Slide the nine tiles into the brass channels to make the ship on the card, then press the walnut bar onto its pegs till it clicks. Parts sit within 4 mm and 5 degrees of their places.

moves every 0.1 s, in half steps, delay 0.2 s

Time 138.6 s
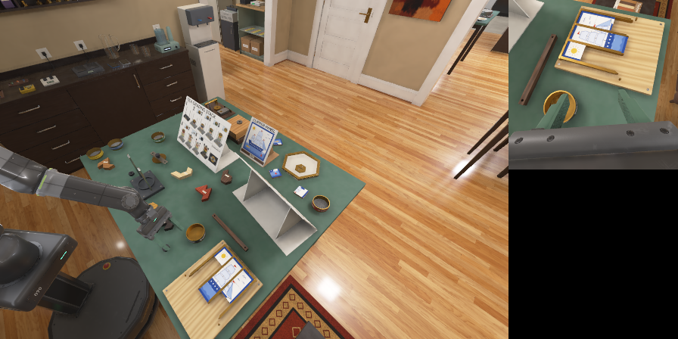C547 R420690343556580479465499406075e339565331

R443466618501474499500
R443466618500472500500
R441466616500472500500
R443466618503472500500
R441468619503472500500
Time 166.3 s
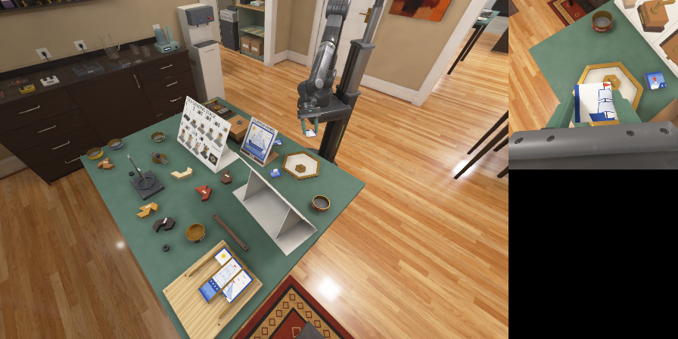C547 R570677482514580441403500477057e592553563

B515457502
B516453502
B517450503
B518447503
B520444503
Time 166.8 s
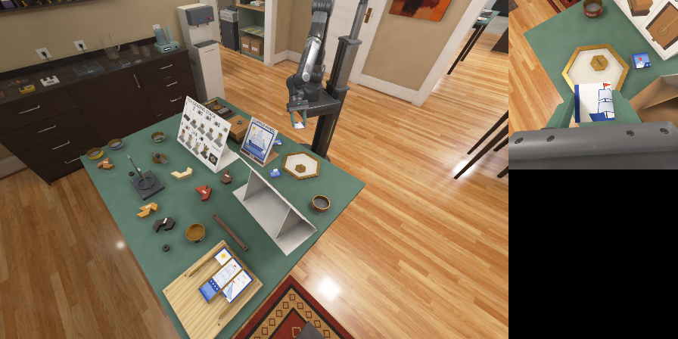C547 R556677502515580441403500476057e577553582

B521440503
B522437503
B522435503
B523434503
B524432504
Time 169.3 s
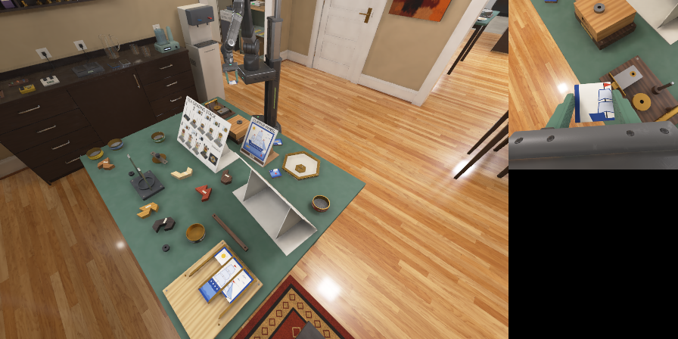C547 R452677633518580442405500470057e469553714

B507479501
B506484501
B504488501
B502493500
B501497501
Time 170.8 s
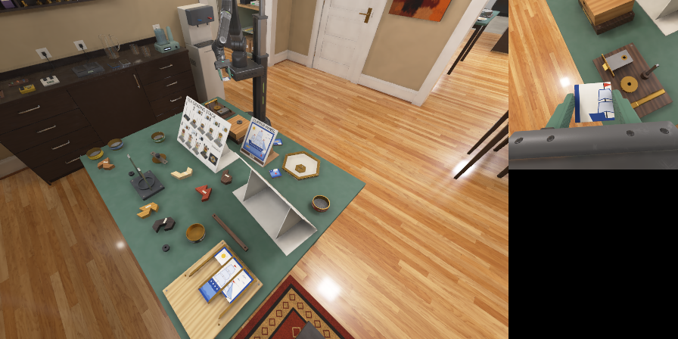C547 R439677645526580445410500457057e444553728

B543458548
B546456550
B549454552
B550452554
B551451556
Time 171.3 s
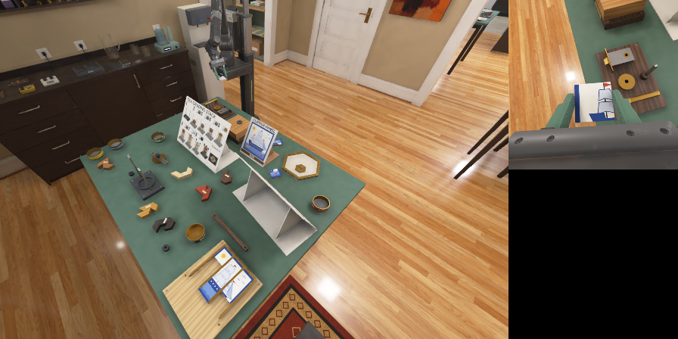C547 R431677649535580451419500441057e421553732

B553450557
B553449558
B553449558
B553450557
B552451556
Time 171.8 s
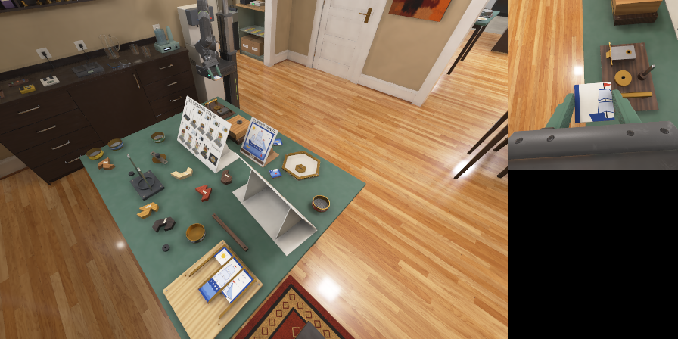C547 R420677652545580460434500425057e393553730

B551452555
B549453554
B547454552
B544457549
B542460545
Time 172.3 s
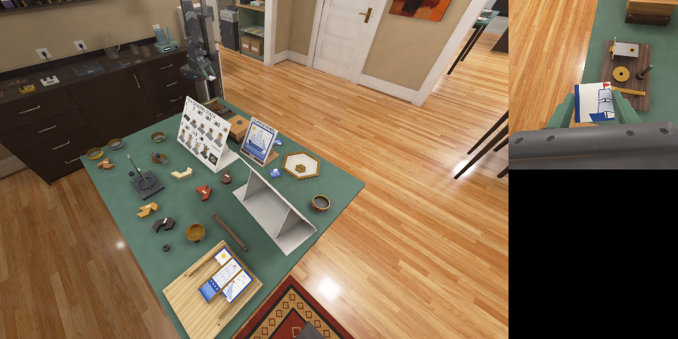C547 R410677652552580470450500413057e367553723

B539462542
B535465539
B531469535
B527473530
B523477526
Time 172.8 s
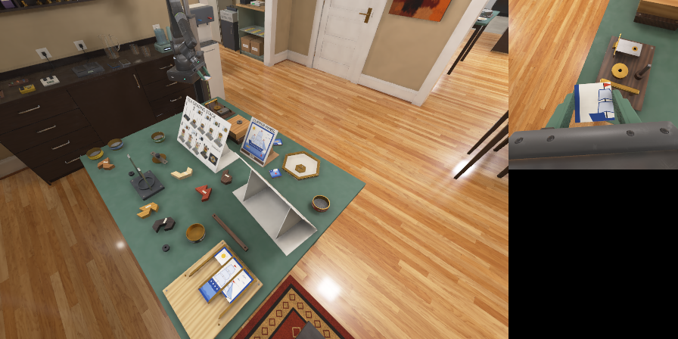C547 R402677650557580478464500407057e349553714

B519481521
B515485516
B510489512
B505494507
B502498502
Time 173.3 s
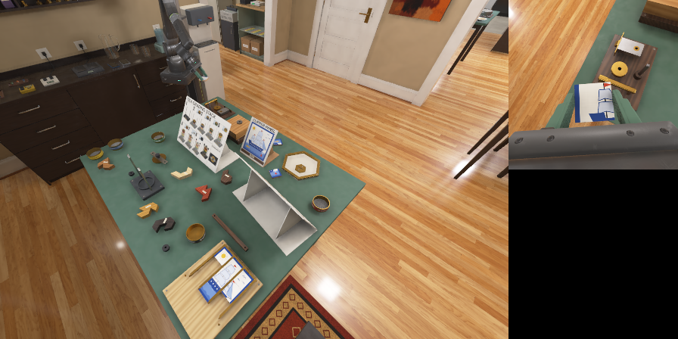C547 R399677649558580483471500404057e341553709

B504498500
B508495499
B513491499
B518489500
B523486500
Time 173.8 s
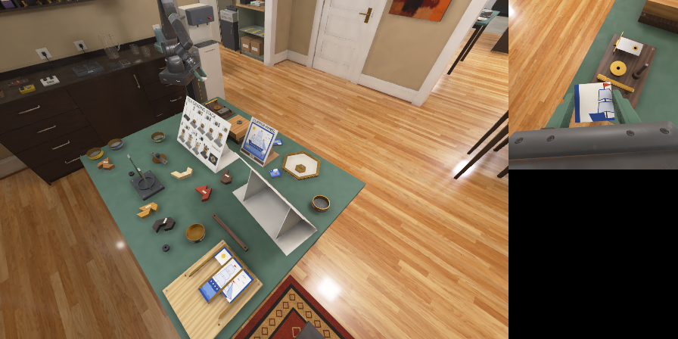C547 R395677646558580483472500404057e337553706

B527483499
B530480499
B534478500
B539476500
B543474499
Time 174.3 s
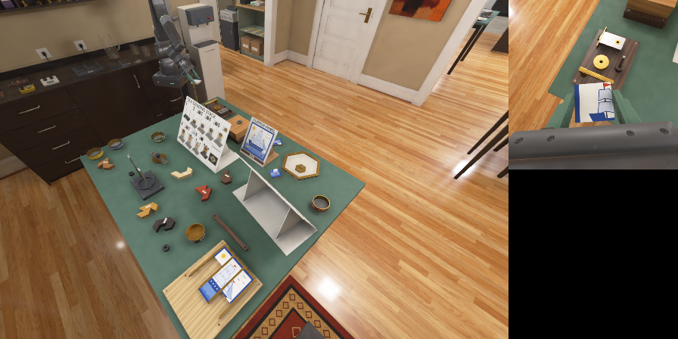C547 R383677634558580483472500404057e325553693

B545471499
B548469499
B552467499
B554466499
B556464499
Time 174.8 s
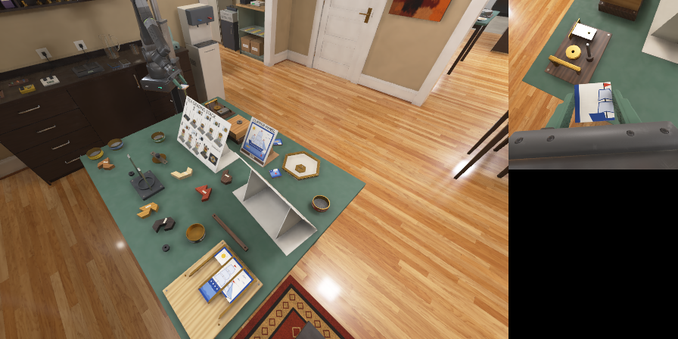C547 R362677612558580482471500404057e304553671

B558463499
B560462499
B561461499
B562461499
B563460499
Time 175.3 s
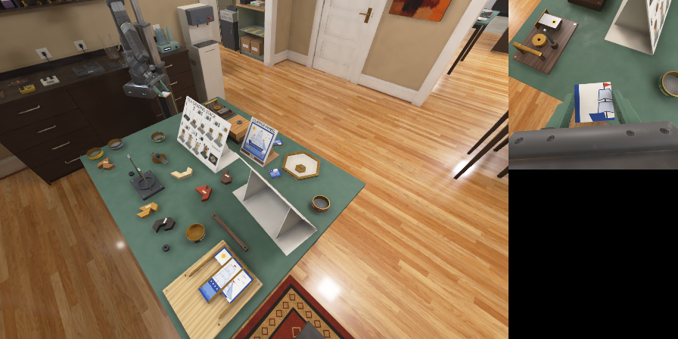C547 R336677584558580482471500404057e278553644

B563460499
B563460499
B563461499
B562461499
B560462499
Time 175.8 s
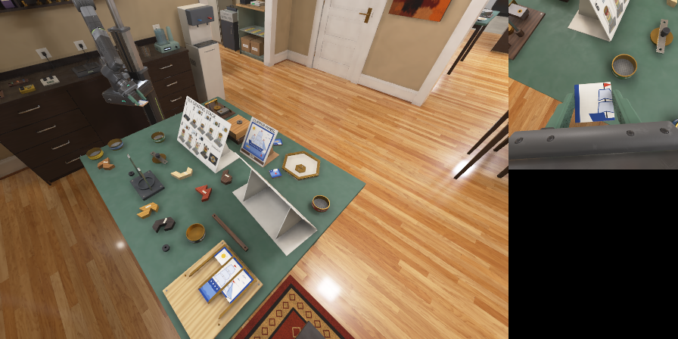C547 R307677555558580482471500404057e249553615

B559462499
B557463499
B555465499
B553467499
B550469499
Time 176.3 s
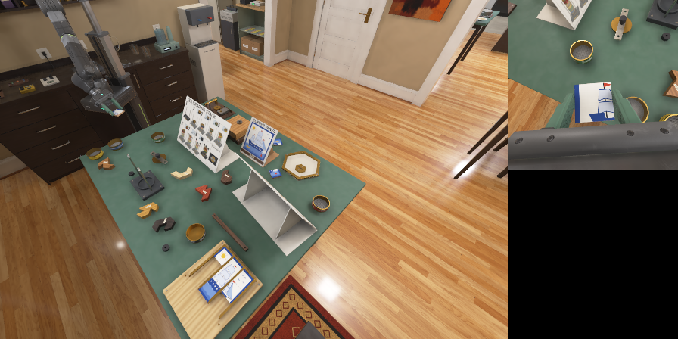C547 R280677528558580482470500405057e223553588

B547470499
B543472499
B540475499
B536477499
B532480500
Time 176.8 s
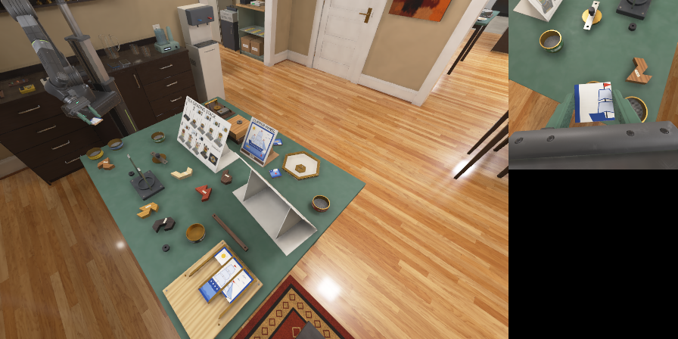C547 R259677507558580482470500405057e202553567

B528482500
B524485499
B520488499
B515491500
B510493500
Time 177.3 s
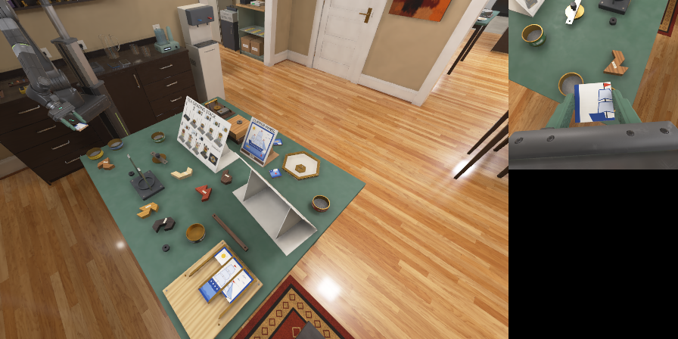C547 R246677494558580482470500405057e190553555

B506496500
B503498501
B504498504
B509495507
B515492512
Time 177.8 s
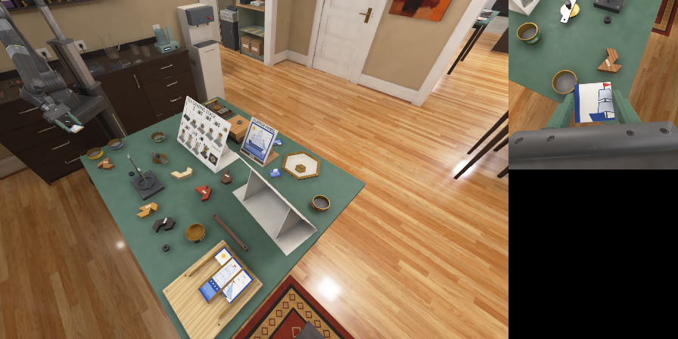C547 R244677492558580482470500405057e187553552

B521489516
B526486520
B531483524
B536481528
B540479531
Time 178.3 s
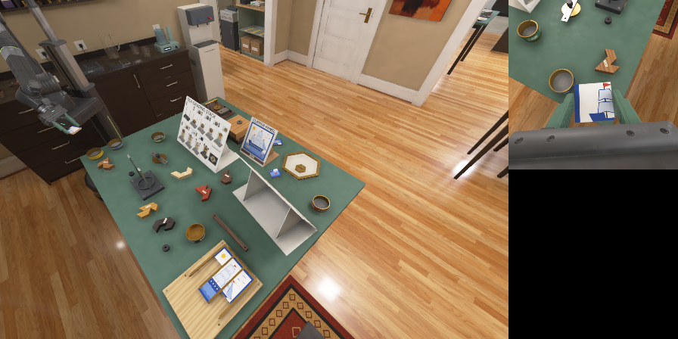C547 R242677487559580486476500403057e181553543

B544477535
B548475538
B552474540
B556472543
B559471545
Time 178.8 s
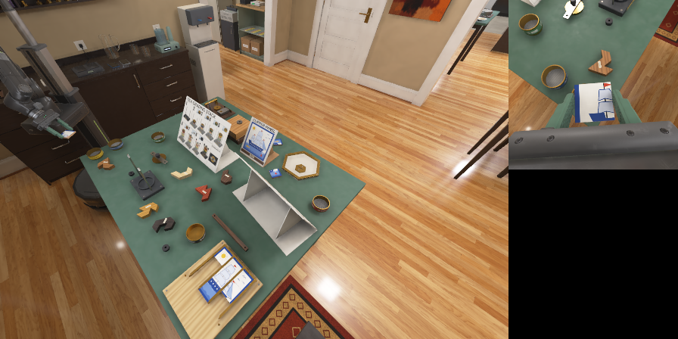C547 R240677476560580494490500401057e172553524

B561470547
B562469548
B564468550
B565467551
B566467551
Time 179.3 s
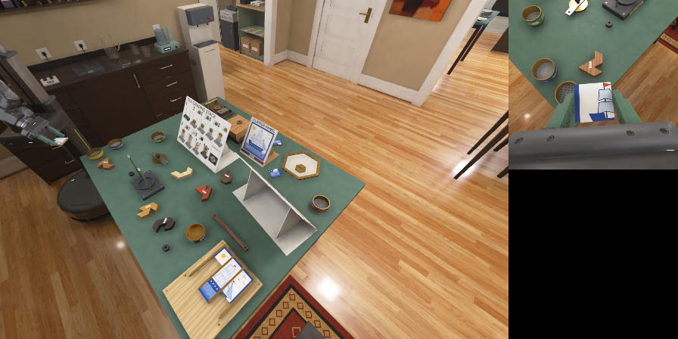C547 R239677461560580504507500400057e163553496

B566467551
B566468551
B565468550
B563468549
B561469548
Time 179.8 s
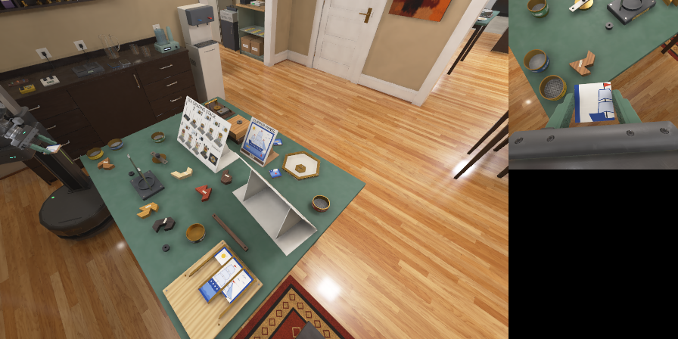C547 R241677446558580516526500404057e160553465

B559470546
B557472543
B554473541
B550475539
B546476536
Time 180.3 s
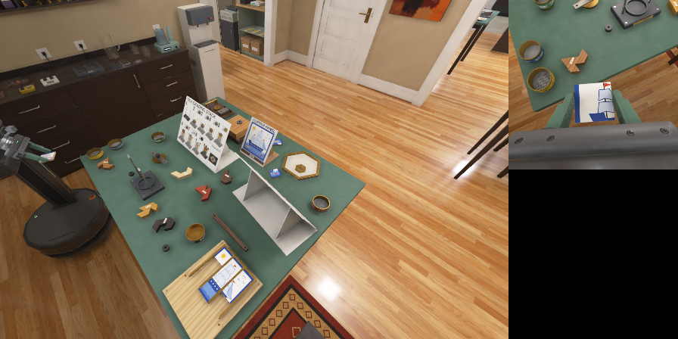C547 R245677432555580526542500409057e162553438

B542478533
B537480529
B533483526
B528485522
B523488518
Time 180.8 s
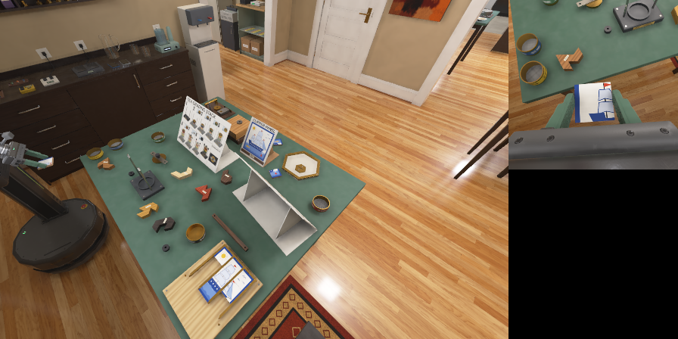C547 R249677423551580533554500416057e166553419

B517491513
B512494509
B506496505
B503499502
B504500501
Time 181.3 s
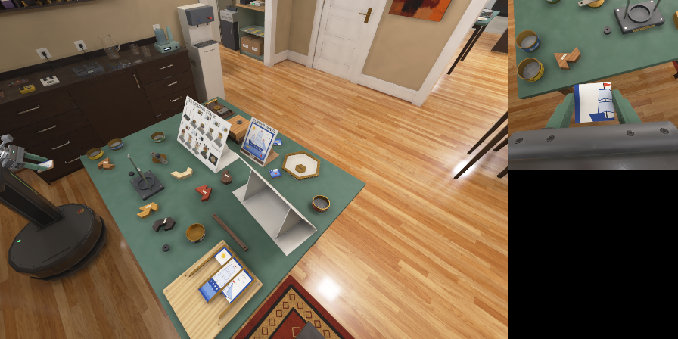C547 R251677420550580534557500418057e168553412

B509501501
B515502502
B520502502
B525502503
B529503503
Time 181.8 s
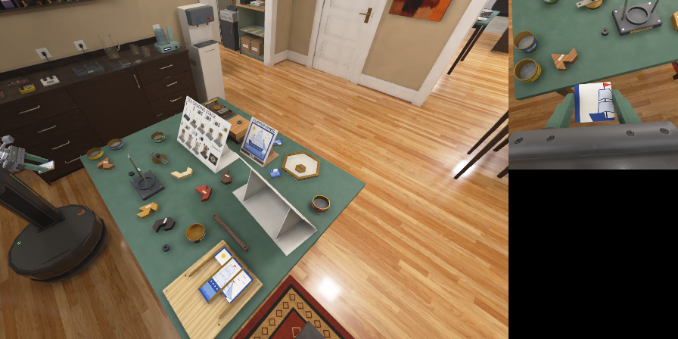C547 R255677417550580535557500418057e172553408

B534504504
B539504504
B543505505
B547505505
B551505506
